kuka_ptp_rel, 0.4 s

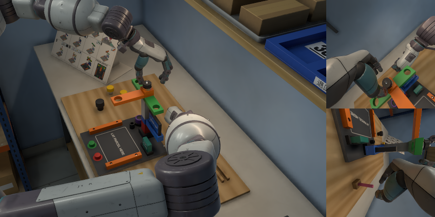R joints 123 20 -123 90 68 -1 -29, 825 149 130, 72 25 -64, -32 95 1, 13, tips 22 34 154, 23 81 154, 8 54 93. L joints 130 62 -101 112 75 -61 41, 724 256 292, 0 0 -100, -97 25 0, 57, tips 20 -16 154, 30 -93 154, 6 -93 155. Torso joints 481. Base. Camera 268 -699 1057, 35 67 -65, 90 -44 3

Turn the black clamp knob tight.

R: PTP_REL {A1 -0.70, A2 0.29, A3 0.82, A4 0.18, A5 -0.42, A6 -0.70, A7 -0.26}
R: GRIP(13.3)
L: PTP_REL {A1 -0.39, A2 -3.99, A3 -0.57, A4 -4.02, A5 0.25, A6 1.04, A7 0.22}
L: GRIP(48.0)
L: SET_thumb({thumb_x 1.1, thumb_y -3.9, thumb_z 0.1})
SET_torso({t1 1.4})
SET_base({forward 0.3, left 0.1, turn_left -0.01})
